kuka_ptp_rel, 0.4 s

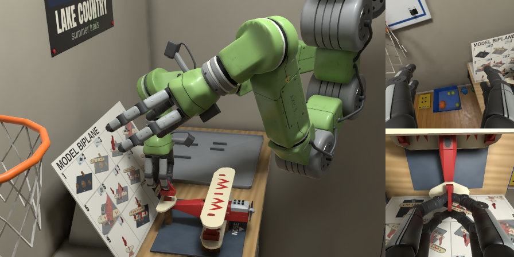R joints -47 37 36 20 38 -111 -20, 476 235 122, -1 4 -100, -22 97 4, 0, tips 19 -7 146, 18 8 146, -18 4 145, -18 -5 145. L joints 78 -14 65 98 104 -140 99, 339 546 409, 78 21 -58, 8 -97 -24, 126, tips 18 74 147, 18 -74 147, -18 -74 147, -18 74 147. Torso joints 783. Base. Camera -54 1204 715, 38 -85 -37, -91 -40 -2

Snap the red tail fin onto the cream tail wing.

R: PTP_REL {A1 -0.17, A2 1.29, A3 -1.30, A4 -0.59, A5 -0.20, A6 0.27, A7 -0.48}
L: PTP_REL {A1 -0.06, A2 0.23, A3 -0.19, A4 -0.18, A5 -0.17, A6 0.13, A7 -0.15}
